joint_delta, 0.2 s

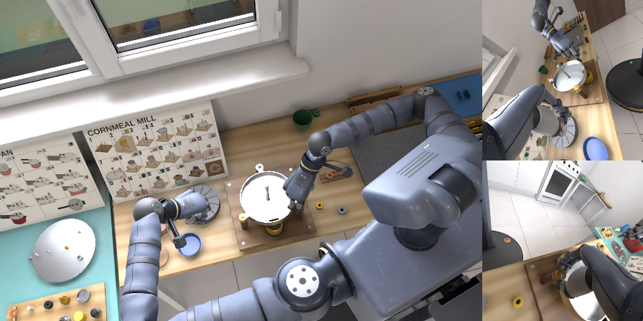R joints 67 26 -92 108 88 -54 -38, 349 41 120, 0 -1 -100, -40 92 -1, 15, tips 15 33 124, 24 63 125, 6 63 125, -10 42 57, -22 42 51. L joints 82 84 -93 107 120 -62 -68, 416 340 212, 0 0 -100, -18 98 0, 0, tips 15 -43 120, 24 -44 124, 8 -48 123, -10 -42 59, -22 -40 53. Torso joints 750. Base. Camera -46 341 1307, 46 -15 -88, -47 -88 -9

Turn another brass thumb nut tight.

R403534574594241480828485t504526489i497487495m500486493r500502499l500500500 L501501501501499498502501t503484492i497505497m496508496r500499497l500499498 T499 B500500500
